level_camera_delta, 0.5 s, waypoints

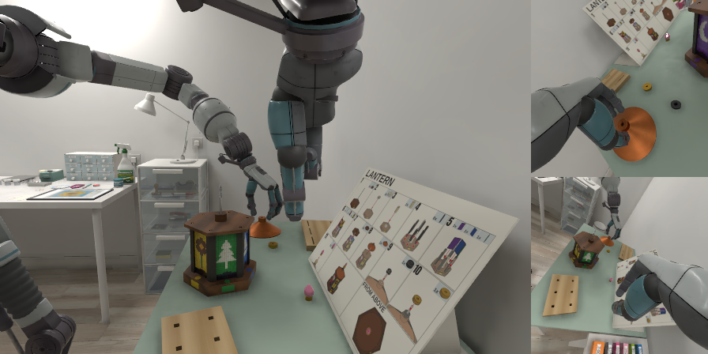R 38 87 328, 0 100 0, 19 0 98, 3, tips 22 41 153, 24 75 155, 9 54 93. L -5 302 959, -1 100 0, -90 -1 44, 44, tips 21 -25 153, 33 -90 155, 9 -90 154. Base. Camera 371, 0 18 98, 100 -2 0

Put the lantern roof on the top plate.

R500500500500500500501t500499500i500501500m500500500 L500514500500500500499t500499500i500502500m500500500 B500500500
